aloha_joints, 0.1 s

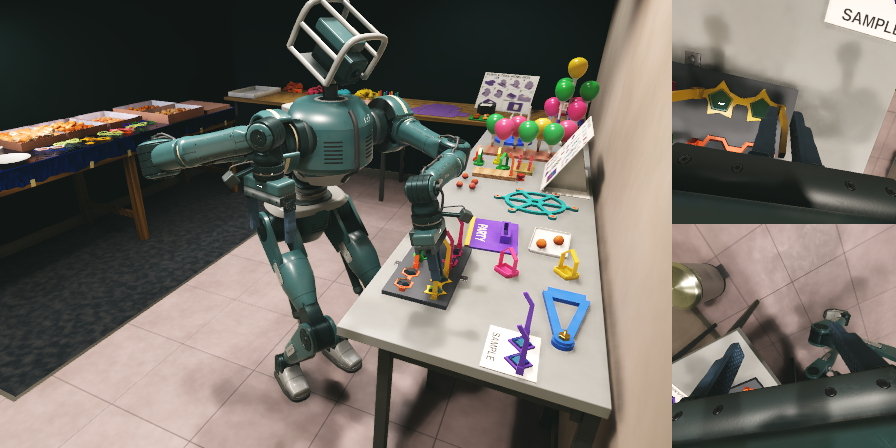R joints 114 82 -94 115 -79 106 110, 356 -386 920, 0 0 -100, -97 -24 0, 100. L joints 85 -5 -87 60 69 -92 94, 547 -59 792, 23 12 -97, 48 -88 0, 16. Torso joints 242. Base. Camera 1160 -794 1349, -74 53 -42, 58 81 1
[1.482, -0.095, -1.511, 1.047, 1.197, -1.602, 1.636, 0.15, 1.985, 1.432, -1.641, 2.011, -1.373, 1.850, 1.928, 0.91, 0.242, 0.000, 0.000, 0.000]

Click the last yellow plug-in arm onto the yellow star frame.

[1.482, -0.096, -1.511, 1.048, 1.197, -1.602, 1.636, 0.17, 1.984, 1.432, -1.641, 2.011, -1.374, 1.850, 1.928, 0.91, 0.242, 0.000, 0.000, 0.000]
